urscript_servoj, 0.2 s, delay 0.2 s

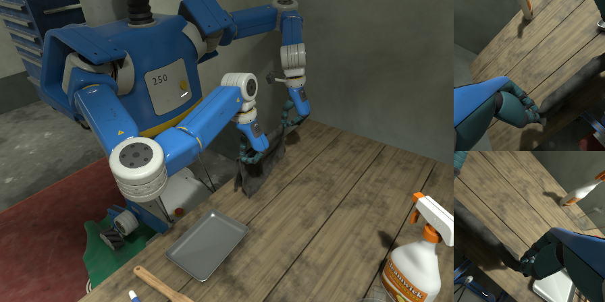R joints 67 34 -64 120 67 -100 95, 395 15 157, -46 2 -89, 89 -2 -46, 0, tips 16 33 125, 22 49 125, 5 47 124. L joints 53 85 -59 133 77 -77 60, 403 243 155, -47 1 -89, -88 3 47, 0, tips 15 -34 125, 21 -49 125, 4 -45 124. Torso joints 350. Base. Camera 809 -556 685, -53 62 -58, 79 61 -6
servoj([1.1607, 0.5982, -1.1176, 2.1020, 1.1649, -1.7476, 1.6550]) # right
rq_move(255) # right
set_thumb([0.016, 0.033, 0.125]) # right
set_index([0.022, 0.049, 0.125]) # right
set_middle([0.005, 0.047, 0.124]) # right
servoj([0.9186, 1.4771, -1.0212, 2.3171, 1.3503, -1.3361, 1.0548]) # left
rq_move(255) # left
set_thumb([0.015, -0.034, 0.125]) # left
set_index([0.021, -0.049, 0.125]) # left
set_middle([0.004, -0.045, 0.124]) # left
set_torso([0.350])
set_base([0.000, 0.000, 0.0000])

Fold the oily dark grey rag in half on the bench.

servoj([1.1598, 0.5986, -1.1171, 2.1014, 1.1644, -1.7475, 1.6545]) # right
set_thumb([0.021, 0.077, 0.102]) # right
set_index([0.017, 0.021, 0.109]) # right
set_middle([0.005, 0.034, 0.117]) # right
servoj([0.9188, 1.4759, -1.0215, 2.3158, 1.3501, -1.3368, 1.0541]) # left
set_thumb([0.021, -0.078, 0.102]) # left
set_index([0.018, -0.024, 0.111]) # left
set_middle([0.006, -0.033, 0.117]) # left
